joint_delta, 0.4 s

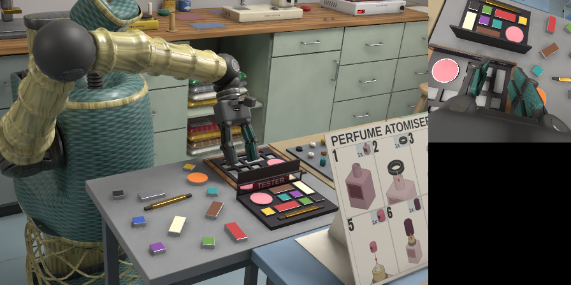R joints 135 1 89 117 101 88 121, 448 237 61, 56 -6 -83, -12 -99 -1, 49. Torso joints 267. Camera 1392 -482 641, -76 50 -42, 54 84 5

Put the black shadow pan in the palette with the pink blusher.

R493612510598544511515497
